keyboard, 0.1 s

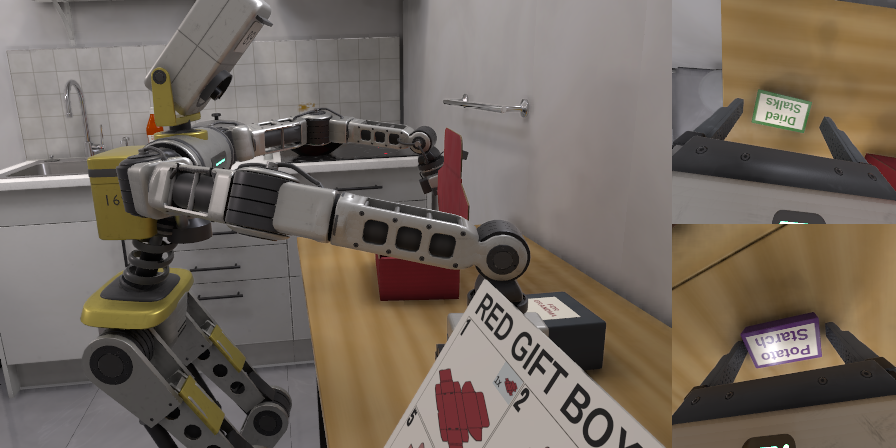R 181 413 614, 0 100 0, -100 0 6, 110. L 284 365 1407, 34 94 -2, -5 -1 -100, 107. Base. Camera 428, -1 26 97, 100 4 0

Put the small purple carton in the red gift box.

R> x22
